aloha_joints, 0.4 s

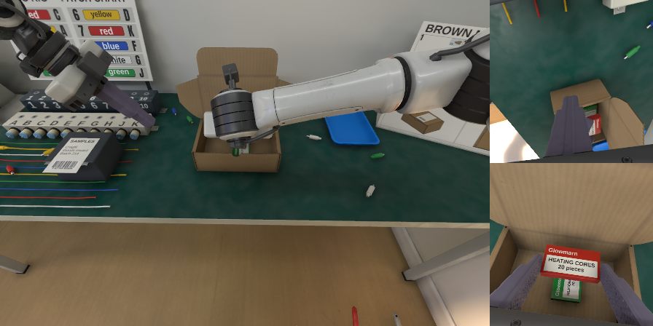R joints 98 13 -105 100 -131 80 -80, 576 -15 878, 70 -5 -71, -7 -100 0, 86. L joints 99 51 -92 81 -62 74 -69, 555 202 940, 11 -51 -85, 98 -8 18, 0. Torso joints 274. Base. Head -3 49. Camera 148 -4 1240, 66 -3 -75, -5 -100 0
[1.721, 0.888, -1.603, 1.420, -1.081, 1.293, -1.199, 0.00, 1.702, 0.225, -1.830, 1.753, -2.281, 1.397, -1.396, 0.67, 0.274, 0.000, 0.000, 0.000, -0.050, 0.849]

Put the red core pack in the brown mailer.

[1.721, 0.888, -1.603, 1.421, -1.081, 1.293, -1.199, 0.00, 1.640, 0.211, -1.880, 1.731, -2.355, 1.362, -1.352, 0.64, 0.274, 0.000, 0.000, 0.000, -0.051, 0.849]
